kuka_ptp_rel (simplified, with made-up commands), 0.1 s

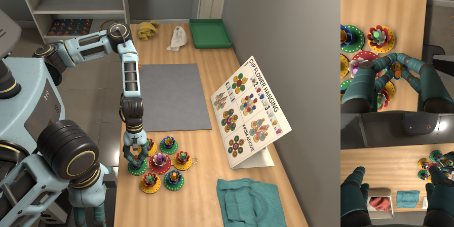R joints 156 66 -119 110 -55 112 134, 353 -301 362, 0 0 -100, 0 100 0, 112, tips 19 -66 131, 19 66 131, -19 66 131, -19 -66 131. L joints 101 25 -109 110 -82 52 -92, 394 -45 91, 1 -38 -93, -99 -11 4, 0, tips 19 6 130, 19 -7 130, -19 -11 131, -19 15 131. Torso joints 650. Base. Camera 491 -485 881, 4 65 -76, 100 -2 3

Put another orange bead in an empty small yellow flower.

L: PTP_REL {A1 -0.42, A2 -0.20, A3 -0.36, A4 -0.15, A5 -0.55, A6 -0.41, A7 0.16}
